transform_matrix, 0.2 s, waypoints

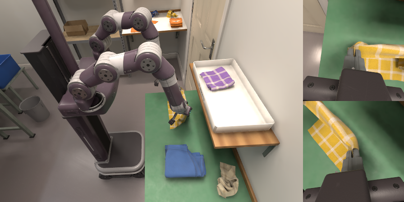R 527 -120 885, 28 46 -84, 85 -52 0, 3. L 517 78 887, 56 -3 -83, -5 -100 0, 4. Base. Camera 375 -733 1653, -4 68 -73, 100 -2 -7
right matrix: 0.442 0.853 0.277 0.527 0.719 -0.522 0.459 -0.120 0.536 -0.004 -0.844 0.885; gripper: 0.003
left matrix: 0.825 -0.055 0.562 0.517 -0.045 -0.998 -0.032 0.078 0.563 0.001 -0.826 0.887; gripper: 0.004
base: 0.000 0.000 0.000

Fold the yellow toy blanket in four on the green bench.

right matrix: 0.447 0.847 0.286 0.528 0.716 -0.531 0.453 -0.121 0.536 0.002 -0.844 0.884; gripper: 0.004
left matrix: 0.824 -0.053 0.564 0.519 -0.045 -0.999 -0.029 0.078 0.565 -0.002 -0.825 0.885; gripper: 0.005
